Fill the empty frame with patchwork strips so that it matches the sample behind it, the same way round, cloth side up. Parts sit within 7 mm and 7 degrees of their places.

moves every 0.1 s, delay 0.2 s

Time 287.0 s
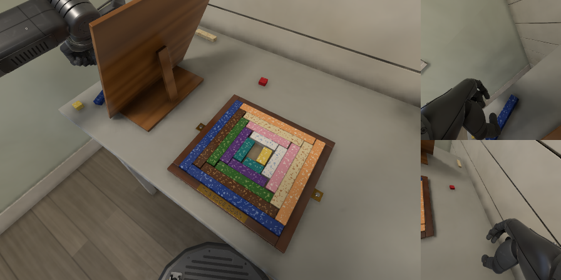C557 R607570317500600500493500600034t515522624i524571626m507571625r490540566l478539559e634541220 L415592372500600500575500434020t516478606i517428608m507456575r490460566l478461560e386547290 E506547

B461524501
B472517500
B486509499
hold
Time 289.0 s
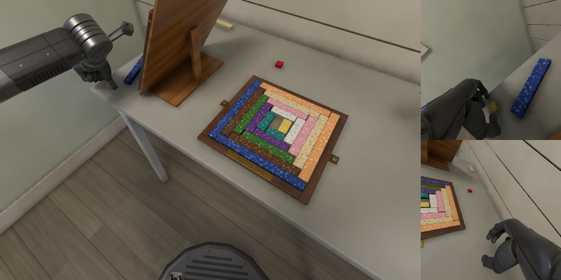C557 R607570318500600500493500600034t515522624i524571626m507571625r490540566l478539559e634541222 L415607372500600500575500434020t516478606i517428608m507456575r490460566l478461560e387553291 E506547

hold
L500500500t501495500i501505500
L500501500500499500500t501489500i501511500
Lt500498500i500502500m500500499l500500499
Lt500502500i500501500m499500500
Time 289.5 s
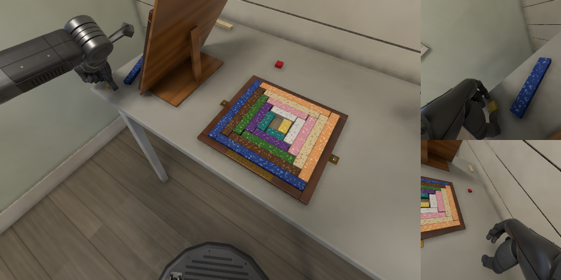C557 R607570318500600500493500600034t515522624i524571626m507571625r490540566l478539559e634541222 L415607372500600500575500434014t517473606i518433608m507456575r490460566l478461560e387554291 E506547

Lt500505500i500501500
Lt500501500i501505499m500500499r500500499
Li500502500m501500500r499500500l501500500
Lt500496500i500504500r500500501
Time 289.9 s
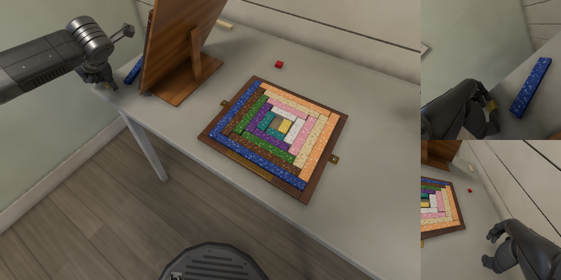C557 R607570318500600500493500600034t515522624i524571626m507571625r490540566l478539559e634541222 L415607372500600500575500434014t517475606i518436608m506457574r490460566l478461559e387554292 E506547

Lt500495500m500500501r500500501
L499497499
L499486499t500500499i500501500
L500474496500502500500t501498499i501503498m500500499r500500499e496488497
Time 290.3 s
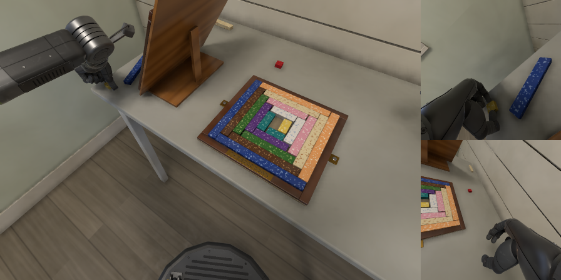C557 R607570318500600500493500600034t515522624i524571626m507571625r490540566l478539559e634541222 L415607372500600500575500434009t517472607i518438608m506457574r490460566l479461559e387554292 E506547

L500465483500510500500t501497498i501505497m500500497r500500497l500500498e484484485
L500465467500520500500t501495498i501506497e471486470
R499498498 L503473455500528500500t500494497i501507497m500500497r500500497l501500497e465491460
L509485451500532500500i501508497m500500497r500500497
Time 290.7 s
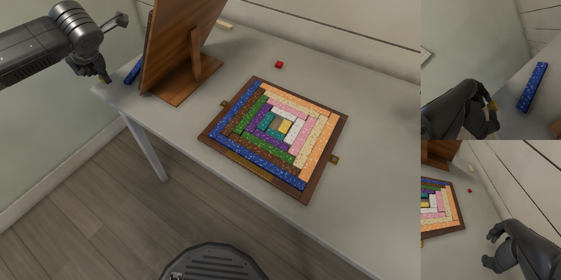C557 R607570318500600500493500600034t515522624i524571626m507571625r490540566l478539559e634541222 L415595366500600500566500425009t518471607i518438608m506457572r490460564l479461558e380549285 E506547

L521492452499534500500m500500497r500500497l501499497
L533495456499534499500m500500497r500500497
L546496460499534499500
L553498463499533499500m500500497r500500497l500500498
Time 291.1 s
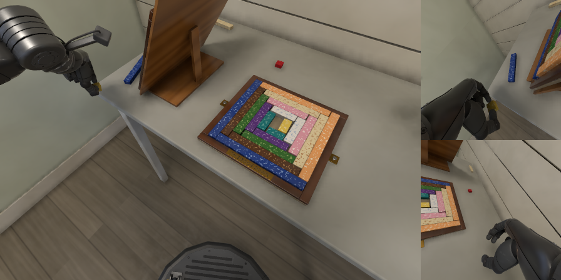C557 R607570318500600500493500600034t515522624i524571626m507571625r490540566l478539559e634541222 L423590347499600500525500403009t518471607i518438609m507457568r490460561l479460555e370547271 E506547

L558499466500532500500e503498506
L560500469500531500500m500500497r500499497l500499498e508497515
L562500473499528499500
L564501477499525499500
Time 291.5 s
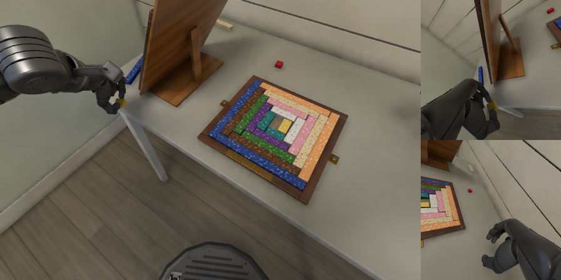C557 R607570318500600500493500600034t515522624i524571626m507571625r490540566l478539559e634541222 L446590334499600501481501402009t518471607i518438609m507456565r490460558l479460552e371547272 E506547

L565500483500521499500t499495497m500499498r499499499l500499499
L566501487500518499500e539499544
L566502493500514499500
L566503497500510500500r500498499
